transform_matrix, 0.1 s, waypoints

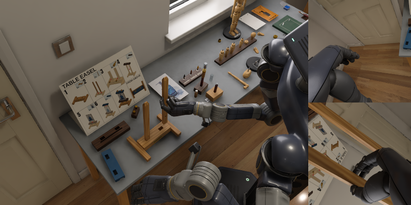R 479 -117 264, 77 -63 -6, 63 77 2, 18, tips 15 29 124, 25 62 125, 7 63 125, -10 42 56, -22 42 51. L 421 365 427, 0 0 -100, -100 0 0, 96, tips 15 12 123, 21 -106 124, 4 -106 125, -13 -107 122, -28 -104 102. Base. Camera 363 648 1268, 13 -59 -80, -98 -21 0
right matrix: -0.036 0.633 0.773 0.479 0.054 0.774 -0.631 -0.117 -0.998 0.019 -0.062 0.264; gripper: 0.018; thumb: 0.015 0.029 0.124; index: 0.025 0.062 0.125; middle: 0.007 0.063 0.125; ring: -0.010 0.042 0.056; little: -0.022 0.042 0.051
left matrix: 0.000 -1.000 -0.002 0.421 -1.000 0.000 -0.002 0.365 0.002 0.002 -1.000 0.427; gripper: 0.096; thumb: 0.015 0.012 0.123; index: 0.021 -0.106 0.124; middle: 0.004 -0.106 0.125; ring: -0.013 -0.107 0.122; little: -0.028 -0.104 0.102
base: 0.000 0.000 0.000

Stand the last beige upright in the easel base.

right matrix: -0.028 0.595 0.803 0.483 0.051 0.803 -0.594 -0.105 -0.998 0.025 -0.053 0.260; gripper: 0.003; thumb: 0.018 0.057 0.113; index: 0.022 0.046 0.120; middle: 0.006 0.049 0.119; ring: -0.010 0.043 0.056; little: -0.021 0.041 0.052
left matrix: 0.000 -1.000 -0.001 0.421 -1.000 0.000 -0.002 0.364 0.002 0.001 -1.000 0.428
